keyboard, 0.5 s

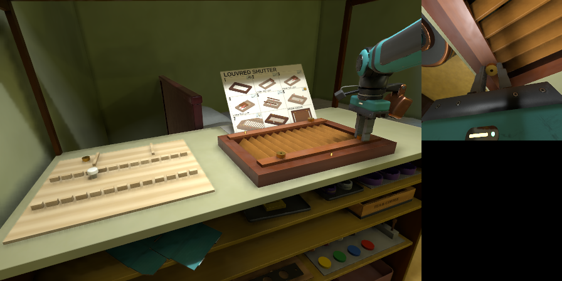R 470 280 670, 0 100 0, -4 0 100, 24. Base. Camera 346, -2 37 93, 100 7 0

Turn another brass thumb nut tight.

> e58 x4
